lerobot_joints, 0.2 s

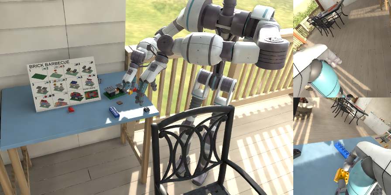R joints -32 39 23 129 36 -51 13, 367 -455 848, 6 1 -100, 100 -1 6, 14, tips 25 34 134, 26 80 136, 9 56 79. L joints 106 18 -99 102 -124 80 -90, 682 -127 1126, 0 0 -100, -100 0 0, 119, tips 21 13 152, 30 -130 154, 6 -130 154. Torso joints 553. Base. Camera 1585 393 1803, -72 -42 -56, -54 84 7
{"right_j1.pos": -32.2, "right_j2.pos": 39.4, "right_j3.pos": 23.3, "right_j4.pos": 129.4, "right_j5.pos": 36.5, "right_j6.pos": -51.3, "right_j7.pos": 13.1, "right_grip.pos": 12, "right_thumb_x.pos": 24.8, "right_thumb_y.pos": 33.5, "right_thumb_z.pos": 133.6, "right_index_x.pos": 25.9, "right_index_y.pos": 79.6, "right_index_z.pos": 135.6, "right_middle_x.pos": 8.6, "right_middle_y.pos": 56.0, "right_middle_z.pos": 78.8, "left_j1.pos": 106.2, "left_j2.pos": 17.9, "left_j3.pos": -98.8, "left_j4.pos": 102.2, "left_j5.pos": -123.5, "left_j6.pos": 79.8, "left_j7.pos": -90.3, "left_grip.pos": 100, "left_thumb_x.pos": 21.4, "left_thumb_y.pos": 13.5, "left_thumb_z.pos": 151.9, "left_index_x.pos": 29.9, "left_index_y.pos": -129.6, "left_index_z.pos": 153.6, "left_middle_x.pos": 5.8, "left_middle_y.pos": -130.1, "left_middle_z.pos": 154.5, "t1.pos": 553.0, "forward.pos": 0.0, "left.pos": 0.0, "turn_left.pos": 0.0}

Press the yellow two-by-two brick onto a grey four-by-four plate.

{"right_j1.pos": -30.4, "right_j2.pos": 39.9, "right_j3.pos": 26.8, "right_j4.pos": 126.5, "right_j5.pos": 36.9, "right_j6.pos": -53.5, "right_j7.pos": 15.7, "right_grip.pos": 0, "right_thumb_x.pos": 25.7, "right_thumb_y.pos": 45.9, "right_thumb_z.pos": 127.8, "right_index_x.pos": 29.2, "right_index_y.pos": 64.7, "right_index_z.pos": 129.3, "right_middle_x.pos": 8.6, "right_middle_y.pos": 56.1, "right_middle_z.pos": 78.8, "left_j1.pos": 106.2, "left_j2.pos": 17.9, "left_j3.pos": -98.8, "left_j4.pos": 102.1, "left_j5.pos": -123.5, "left_j6.pos": 79.9, "left_j7.pos": -90.3, "left_grip.pos": 100, "left_thumb_x.pos": 21.4, "left_thumb_y.pos": 13.5, "left_thumb_z.pos": 151.9, "left_index_x.pos": 29.9, "left_index_y.pos": -129.6, "left_index_z.pos": 153.6, "left_middle_x.pos": 5.8, "left_middle_y.pos": -130.1, "left_middle_z.pos": 154.5, "t1.pos": 553.0, "forward.pos": -0.1, "left.pos": 0.0, "turn_left.pos": 0.0}
